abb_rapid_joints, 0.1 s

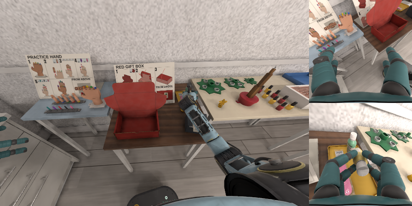R joints 15 23 -11 96 -28 -66 130, 610 -417 98, 69 -60 -41, -52 -80 29, 8, tips 19 -14 130, 19 11 129, -19 15 130, -19 -13 130. L joints -16 48 55 124 -83 91 -128, 399 384 280, 62 -49 -61, -70 -70 -14, 112, tips 19 66 131, 19 -66 131, -19 -66 131, -19 66 131. Torso joints 683. Base. Head -15 46. Camera 131 -20 585, 67 -18 -72, -26 -97 0
T_ROB_R: MoveAbsJ [14.7,23.5,-11.1,95.7,-27.9,-65.6,130.2], vmax, fine, tool0;
T_ROB_R: g_MoveTo 8.4;
T_ROB_R: Set_thumb [19.0,-13.8,129.7];
T_ROB_R: Set_index [18.6,10.8,128.6];
T_ROB_R: Set_middle [-18.6,14.7,130.3];
T_ROB_R: Set_ring [-18.6,-12.8,129.8];
T_ROB_L: MoveAbsJ [-16.3,48.4,54.8,124.0,-82.9,90.9,-127.8], vmax, fine, tool0;
T_ROB_L: g_MoveTo 111.7;
T_ROB_L: Set_thumb [18.6,66.1,131.0];
T_ROB_L: Set_index [18.6,-66.2,131.0];
T_ROB_L: Set_middle [-18.6,-66.2,131.0];
T_ROB_L: Set_ring [-18.6,66.2,131.0];
Set_torso [683.4];
Set_base [0.0,0.0,0.0];
Set_head [-14.8,45.7];

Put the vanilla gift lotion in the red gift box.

T_ROB_R: MoveAbsJ [10.6,28.3,-13.4,103.9,-23.4,-66.8,120.0], vmax, fine, tool0;
T_ROB_R: g_MoveTo 4.7;
T_ROB_R: Set_thumb [18.8,-11.2,128.7];
T_ROB_R: Set_index [18.6,10.1,128.7];
T_ROB_R: Set_middle [-18.6,9.2,128.6];
T_ROB_R: Set_ring [-18.6,-9.9,129.0];
Set_base [0.1,-0.2,0.0];
